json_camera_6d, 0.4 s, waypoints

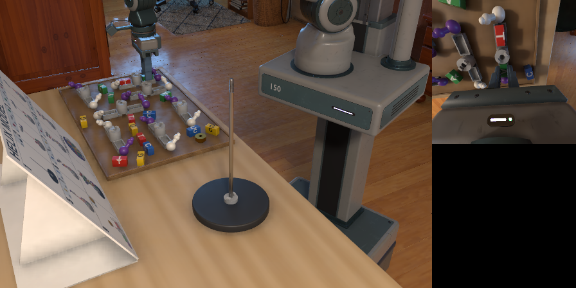R -201 -203 1375, 1 85 53, -40 -48 78, 14. Camera 598, -1 -84 -54
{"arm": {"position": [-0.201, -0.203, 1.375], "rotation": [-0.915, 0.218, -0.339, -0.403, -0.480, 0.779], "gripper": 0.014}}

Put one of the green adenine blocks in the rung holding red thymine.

{"arm": {"position": [-0.201, -0.202, 1.376], "rotation": [-0.915, 0.218, -0.339, -0.403, -0.480, 0.779], "gripper": 0.025}}
